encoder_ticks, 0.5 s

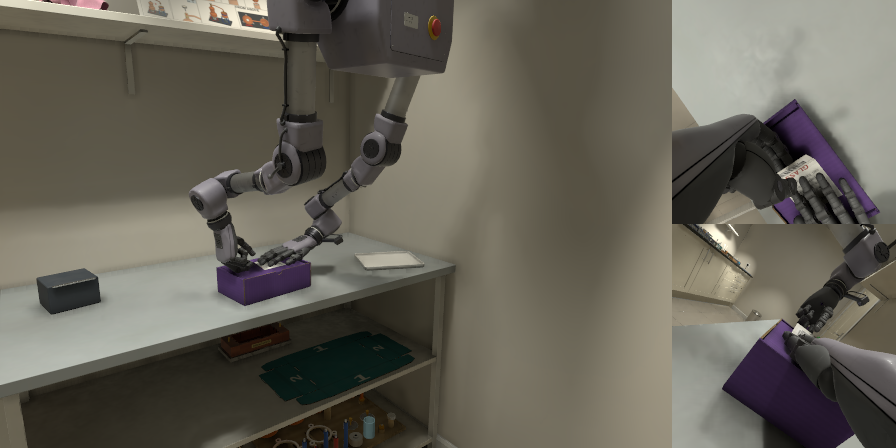R joints 14 -4 43 61 -66 -116, 366 -38 20, 5 36 -93, 8 93 36, 33, tips 55 104 75, 31 146 94, 5 157 97, -20 148 93, -44 123 84. L joints 4 -8 77 15 -86 85, 387 98 105, -10 -86 -49, 0 -50 87, 15, tips 14 -32 124, 22 -62 125, 5 -62 125, -11 -40 65, -27 -38 60. Torso joints 709. Base. Camera -607 838 461, 65 -73 -21, -74 -67 0
2204,1999,2538,2747,1297,727,33,55,104,75,31,146,94,5,157,97,-20,148,93,-44,123,84,2095,1952,2922,2214,1071,3014,15,14,-32,124,22,-62,125,5,-62,125,-11,-40,65,-27,-38,60,709,0,0,2048

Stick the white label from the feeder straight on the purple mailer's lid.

2203,1991,2539,2715,1310,749,17,55,104,75,30,140,100,5,151,103,-19,143,100,-44,122,86,2124,1959,2886,2220,1032,3073,16,15,-32,124,22,-62,125,5,-64,126,-12,-41,65,-27,-38,59,709,0,0,2048
